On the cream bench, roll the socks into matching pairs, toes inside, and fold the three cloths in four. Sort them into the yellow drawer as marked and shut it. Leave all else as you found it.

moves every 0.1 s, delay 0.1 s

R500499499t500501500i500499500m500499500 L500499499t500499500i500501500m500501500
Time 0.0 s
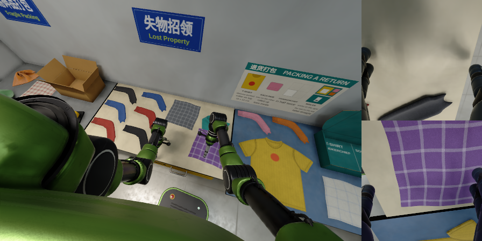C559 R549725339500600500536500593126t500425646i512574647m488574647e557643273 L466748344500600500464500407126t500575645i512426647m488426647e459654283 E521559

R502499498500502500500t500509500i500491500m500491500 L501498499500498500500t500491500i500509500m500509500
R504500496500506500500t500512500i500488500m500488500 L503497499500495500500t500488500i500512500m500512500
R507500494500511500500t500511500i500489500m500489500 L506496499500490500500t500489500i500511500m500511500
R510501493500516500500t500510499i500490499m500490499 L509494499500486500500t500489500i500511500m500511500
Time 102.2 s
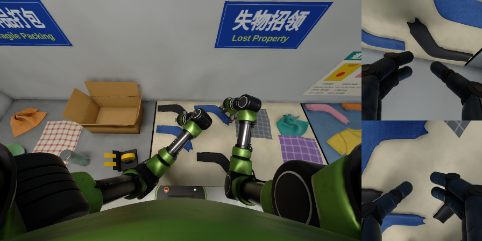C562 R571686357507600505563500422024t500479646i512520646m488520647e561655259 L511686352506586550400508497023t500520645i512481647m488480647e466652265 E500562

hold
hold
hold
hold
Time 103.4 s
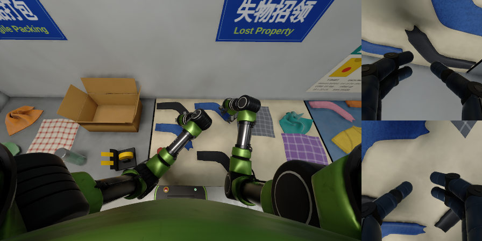C562 R571688357507600505563500422024t500479646i512520646m488520647e560655258 L511688352506586550400508497023t500520645i512481647m488480647e465652264 E500562

R499525499e500526501 L499525499e500526501
R500524499e500526501 L499524499e500526501
R500525499e500526501 L499525499e500526501
R500524499e500526501 L499525499e500526501
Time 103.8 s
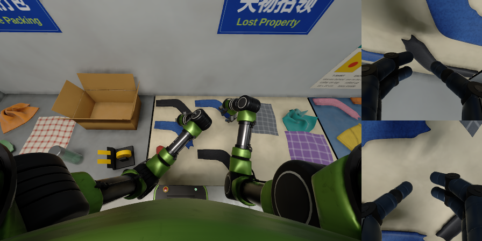C562 R571688357507600505563500422024t500479646i512520646m488520647e560655258 L511688352506586550400508497023t500520645i512481647m488480647e465652264 E500562

R499524499e500526501 L500525499e501526501
R499521499e500526502 L500521499e501526501
R499514499e500521503 L500514499e501521501
L499506499
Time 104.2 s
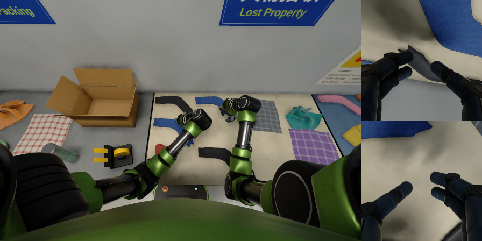C562 R571688357507600505563500422024t500479646i512520646m488520647e560655258 L511687352506586550400508497023t500520645i512481647m488480647e465652264 E500562

hold
R499500499
hold
hold
hold
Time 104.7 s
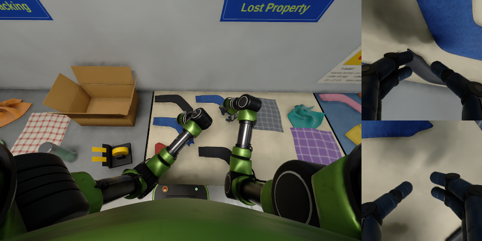C562 R571687357507600505563500422024t500479646i512520646m488520647e561655259 L511686352506586550400508497023t500520645i512481647m488480647e465652264 E500562

R495500501 L494500504499500500500
R489500502 L487500510498500500500
R481500504 L478500518496500501500
R476500505500500501500 L471500524494500501500
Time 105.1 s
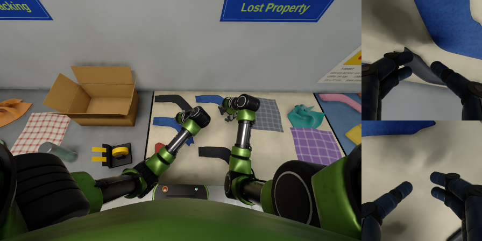C562 R569687357507600505563500422024t500479646i512520646m488520647e560655259 L508686354506587548400508497023t500520645i512481647m488480647e465652265 E500562

R473500506499501501500 L467501527493500501500
R472500506 L465501528493500501500
R471500506 L465501528493500501500
R472500506500501501500 L465500528494501501500
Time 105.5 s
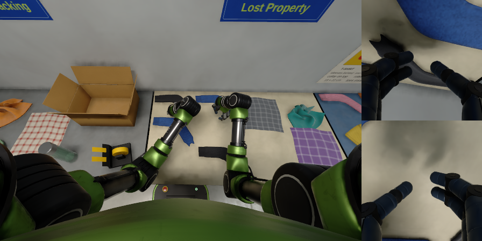C562 R560687359506600504562499422024t500479646i512520646m488520647e559654260 L497687364505591541400507496023t500520645i512481647m488480647e464651270 E500562

R472500507 L465500529494501501500
R472501507 L466501529494500501500
R472501507500500501500 L467501530493500502500
R471502508499500502500 L468502530493500502500
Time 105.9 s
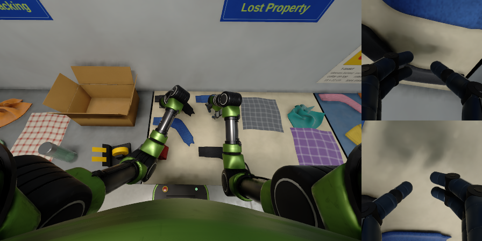C562 R550688362506600504562500421024t500479646i512520646m488520647e558654262 L485687374504594533400505497023t500520645i512481647m488480647e464649278 E500562

R467503510 L470503531493500502500
R463504512 L472504532493500501500
R460505513 L474505532493500501500
R459506515500500501500 L475506533493500501500
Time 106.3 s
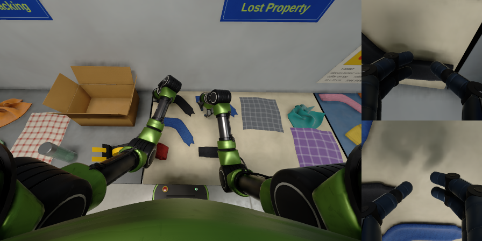C562 R538689366504600503562499421024t500479646i512520646m488520647e556653266 L475689385502597524400503497023t500520645i512481647m488480647e463644289 E500562

R459507515 L476506533493500502500
R460507515500500501500 L478506532493500502500
R466506513 L482505527494500501500
R474504510 L486504520496500501500
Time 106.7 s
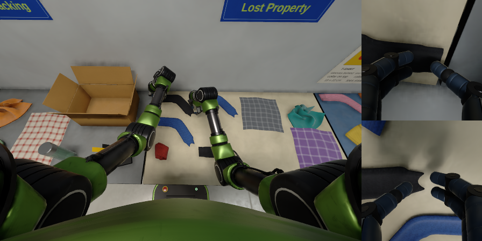C562 R524692372504600502562499421024t500479646i512520646m488520647e552651273 L467692397500599515400501496023t500520645i512481647m488480647e463635303 E500562

R485502505 L492501511
L496499504
L499499500
hold
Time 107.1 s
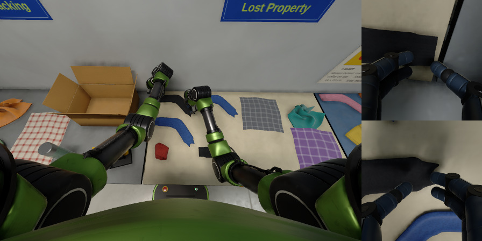C562 R519693374503600502562500421024t500479646i512520646m488520647e550650276 L464693401500599512400500497023t500520645i512481647m488480647e463629310 E500562

hold
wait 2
R501499499
L501499499
R501499499
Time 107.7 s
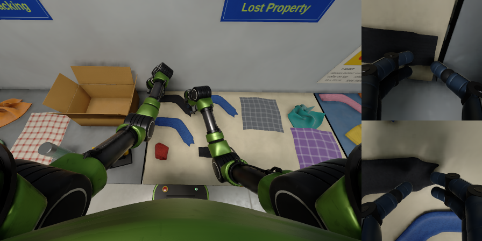C562 R519693374503600502562500421024t500479646i512520646m488520647e550650276 L464693401500599512400500497023t500520645i512481647m488480647e463629310 E500562

hold
hold
R501504499 L500503498
R501509497 L500508498
R502513496 L500512498
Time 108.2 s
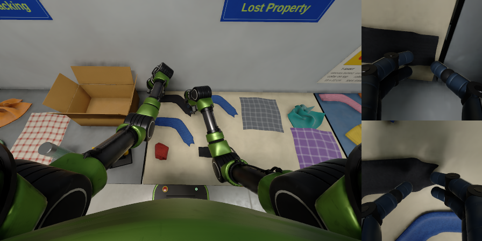C562 R519693374503600502562500421024t500479646i512520646m488520647e550650276 L464693401500599512400500497023t500520645i512481647m488480647e463628311 E500562

R502514496 L500513499
R502514497 L500512499
R502513497 L500511499
R501508498 L500508499
